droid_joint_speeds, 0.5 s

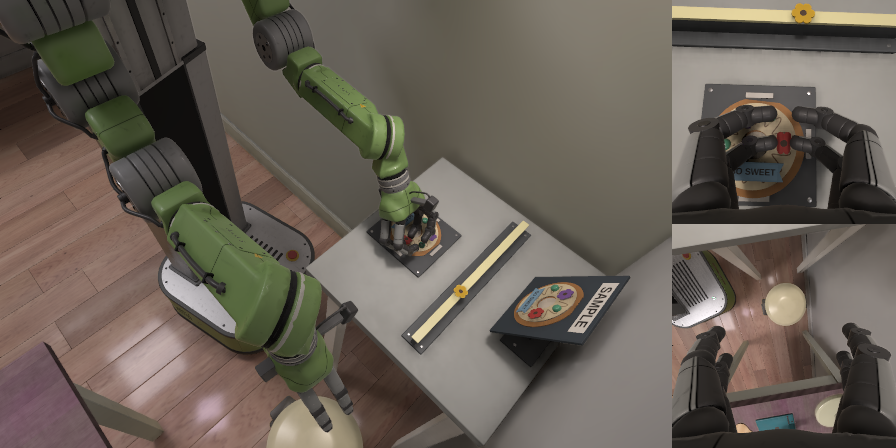R joints 17 -11 67 58 131 140 132, 508 -310 135, 10 5 -99, 93 -37 7, 126, tips 18 -74 147, 18 74 147, -18 74 147, -18 -74 147. L joints -20 -30 62 61 16 -70 116, 537 48 23, 53 -13 -84, -24 -97 0, 14, tips 18 15 130, 18 -15 130, -18 -14 131, -18 15 131. Torso joints 741. Base. Camera 596 -430 775, -25 48 -84, 85 53 5

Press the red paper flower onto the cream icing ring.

[0.00, 0.00, 0.00, 0.00, 0.00, 0.00, 0.00, 0.00, 0.000, 0.000, 0.000, 0.000, 0.000, 0.000, 0.000, 0.000, 0.000, 0.000, 0.000, 0.000, 0.00, 0.00, 0.00, 0.00, 0.00, 0.00, 0.00, 0.78, 0.000, 0.014, 0.000, 0.000, -0.013, 0.000, 0.000, -0.018, -0.001, 0.000, 0.016, -0.002, 0.000, 0.000, 0.000, 0.000]
